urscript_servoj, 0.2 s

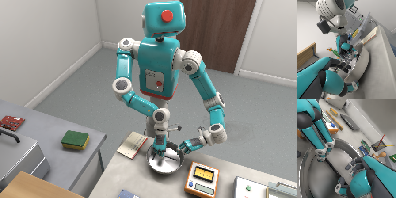R joints 74 -10 -93 69 34 -68 88, 367 151 29, -2 17 -98, 99 11 0, 10, tips 11 17 72, 11 45 73, 4 29 49, -7 26 44, -14 26 40. L joints 3 37 14 95 97 -68 -68, 337 217 38, 31 -40 -87, -53 69 -50, 25, tips 10 -13 82, 15 -48 83, 4 -48 83, -7 -26 43, -14 -26 39. Torso joints 372. Camera 905 282 814, -70 -26 -66, -36 93 1
servoj([1.2829, -0.1801, -1.6279, 1.2041, 0.5971, -1.1783, 1.5312]) # right
rq_move(214) # right
set_thumb([0.011, 0.017, 0.072]) # right
set_index([0.011, 0.045, 0.073]) # right
set_middle([0.004, 0.029, 0.049]) # right
set_ring([-0.007, 0.026, 0.044]) # right
set_little([-0.014, 0.026, 0.040]) # right
servoj([0.0534, 0.6474, 0.2407, 1.6524, 1.6881, -1.1876, -1.1787]) # left
rq_move(153) # left
set_thumb([0.010, -0.013, 0.082]) # left
set_index([0.015, -0.048, 0.083]) # left
set_middle([0.004, -0.048, 0.083]) # left
set_ring([-0.007, -0.026, 0.043]) # left
set_little([-0.014, -0.026, 0.039]) # left
set_torso([0.372])

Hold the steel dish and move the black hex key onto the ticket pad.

servoj([1.2569, -0.1885, -1.6417, 1.1731, 0.5760, -1.1513, 1.5354]) # right
set_middle([0.003, 0.029, 0.049]) # right
set_ring([-0.006, 0.026, 0.043]) # right
set_little([-0.014, 0.026, 0.039]) # right
servoj([0.0559, 0.6408, 0.2340, 1.6394, 1.6849, -1.1843, -1.1930]) # left
rq_move(187) # left
set_thumb([0.010, -0.017, 0.082]) # left
set_index([0.015, -0.042, 0.083]) # left
set_middle([0.004, -0.043, 0.083]) # left
